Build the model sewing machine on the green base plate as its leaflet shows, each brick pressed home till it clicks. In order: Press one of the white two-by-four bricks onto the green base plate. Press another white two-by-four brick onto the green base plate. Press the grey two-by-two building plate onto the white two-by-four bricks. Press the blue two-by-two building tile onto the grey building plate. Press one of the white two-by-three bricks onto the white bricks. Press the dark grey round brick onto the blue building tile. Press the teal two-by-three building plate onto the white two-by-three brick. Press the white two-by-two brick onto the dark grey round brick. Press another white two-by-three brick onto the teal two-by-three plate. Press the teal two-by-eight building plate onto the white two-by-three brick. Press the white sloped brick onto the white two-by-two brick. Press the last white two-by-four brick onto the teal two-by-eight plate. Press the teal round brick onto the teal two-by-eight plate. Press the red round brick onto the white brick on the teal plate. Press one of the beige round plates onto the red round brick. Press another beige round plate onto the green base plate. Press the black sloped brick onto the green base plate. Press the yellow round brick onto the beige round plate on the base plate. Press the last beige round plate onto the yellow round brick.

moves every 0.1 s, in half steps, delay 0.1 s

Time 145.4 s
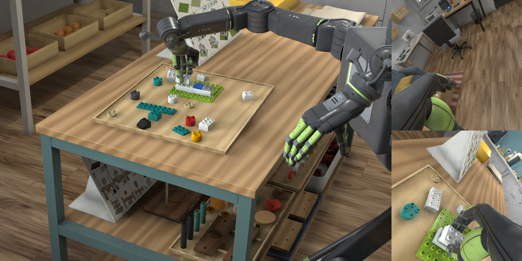C529 R496711731513599494540500592026t515526624i524566625m506567625r490542556l478541551e554653723 L565654515500600500598500520096t515512623i521394624m504394625r487393622l472396602e651636488

R501502502
R501500502
hold
R502498499
hold
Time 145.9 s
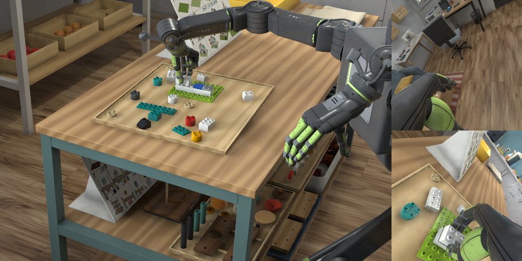C529 R496712732513599494540500592026t515526624i524566625m506567625r490542556l478541551e554654723 L565654515500600500598500520096t515512623i521394624m504394625r487393622l472396602e651636488

hold
R502498499499500503500
R500502500
R500504500
R502510499
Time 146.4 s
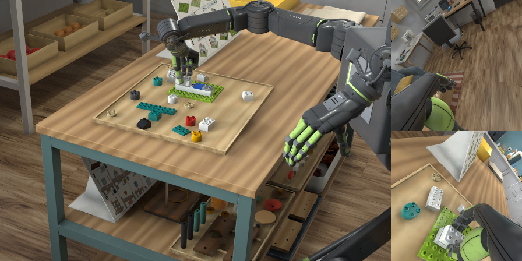C529 R496713732512599494540501592026t515526624i524566625m506567625r490542556l478541551e554654724 L565654515500600500598500520096t515512623i521394624m504394625r487393622l472396602e651636488

R502516499
R502524499
R502530499
hold
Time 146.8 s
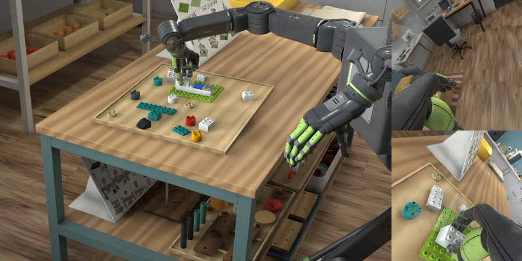C529 R496714732511599494540501592025t515526624i524566625m506567624r490542556l478541551e554655723 L565654515500600500598500520096t515512623i521394624m504394625r487393622l472396602e651636488

hold
R500512500
R500502500
R501500497
hold
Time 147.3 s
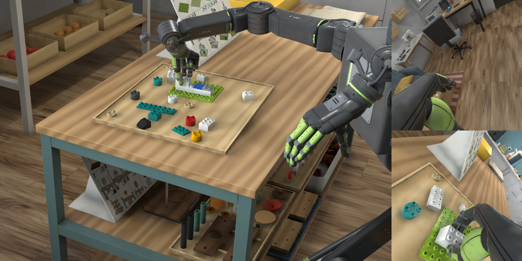C529 R496714732512599494540501592026t515526624i524566625m506567624r490542556l478541551e554654724 L565654515500600500598500520096t515512623i521394624m504394625r487393622l472396602e651636488

R502502499
hold
Rt502524493i498488497m500489497
R502500499t501508498i499496499m500496499
R502498499t500499500i500501500m500501500
Rt500497500i500503500m500503500
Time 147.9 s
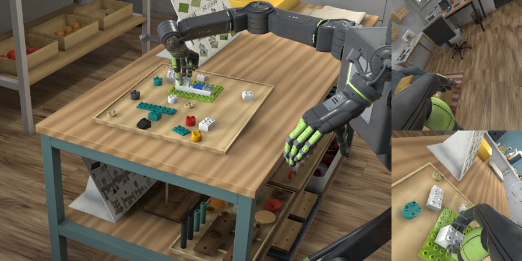C529 R496714731512599494540501592027t515525624i524566625m506567625r490542556l478541551e554654724 L565654515500600500598500520096t515512623i521394624m504394625r487393622l472396602e651636488

Rt500496500i500505500m500505500
Rt500493500i500508500m500508500r500500503l500500503
Rt500495500i500506500m500505500r500499504l500499503
Rt500498500i500503500r500500505l501498506
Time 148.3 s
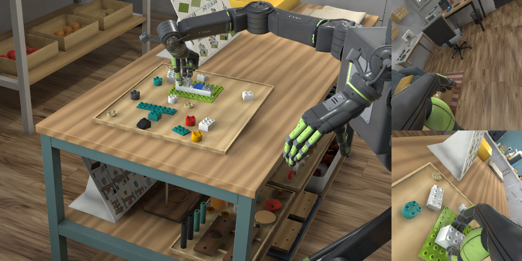C529 R496714731512599494540501592040t515519624i524573625m506574625r490542558l478541552e554654724 L565654515500600500598500520096t515512623i521394624m504394625r487393622l472396602e651636488

R500494500r500500504l500499504
R500470500r500500504l500500503
R497446499500496500500r500500502l500500502
R481438490501484502500r500500502
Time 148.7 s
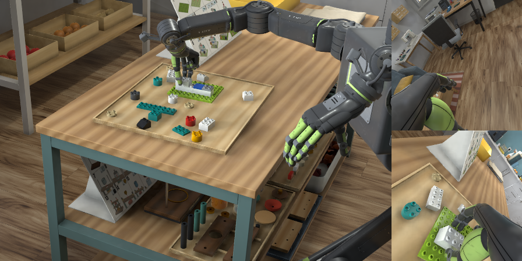C529 R496709731512599494539501592042t515518624i524575625m506575625r490542563l478540557e555652724 L565654516500600500598500520096t515512623i521394624m504394625r487393622l472396602e651636488

R462444480501472504500l501500501
R449468475502468506500r500499501l501500501
R444494472502466506500r500499501
R444510472502466506500
